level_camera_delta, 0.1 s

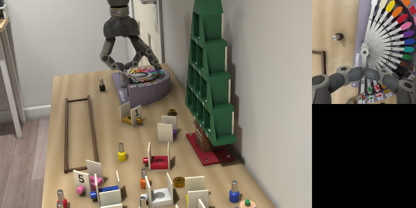R -130 425 1239, -1 100 -1, 96 1 29, 1, tips 0 -13 158, 30 106 171, 0 10 161, -30 106 170. Camera 513, -2 41 91, 100 6 0

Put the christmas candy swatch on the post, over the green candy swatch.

R501507500501500500499t500503498i500500500m500496498r500500500
